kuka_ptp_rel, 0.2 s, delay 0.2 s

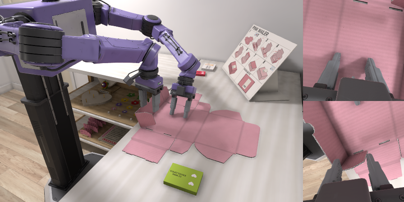R joints 98 30 70 100 -60 -87 24, 473 -75 898, 0 0 -100, 94 -33 0, 50. L joints 77 22 81 67 -52 -67 -44, 566 21 820, -6 -47 -88, -99 13 0, 50. Torso joints 758. Base. Camera 736 -750 1336, -31 81 -50, 94 34 -3

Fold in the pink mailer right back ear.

R: PTP_REL {A1 -1.93, A2 -0.49, A3 -1.22, A4 -7.90, A5 1.09, A6 2.81, A7 8.33}
L: PTP_REL {A1 -0.19, A2 -0.14, A3 -0.01, A4 -0.26, A5 -0.06, A6 0.10, A7 -0.18}
L: GRIP(50.1)
SET_torso({t1 1.8})
